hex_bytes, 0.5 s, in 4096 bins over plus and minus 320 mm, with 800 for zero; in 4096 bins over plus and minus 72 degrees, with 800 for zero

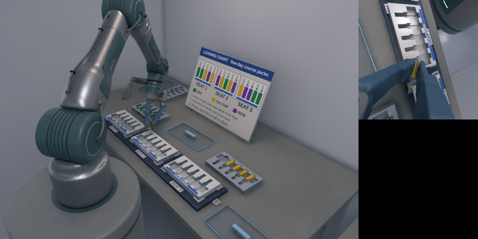R -135 646 1034, -16 84 -52, -97 -24 -9, 10. Base. Camera 718, 0 52 86, 100 1 0

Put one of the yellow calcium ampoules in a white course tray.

651A6A7CD5C96CDC01EC1800800800
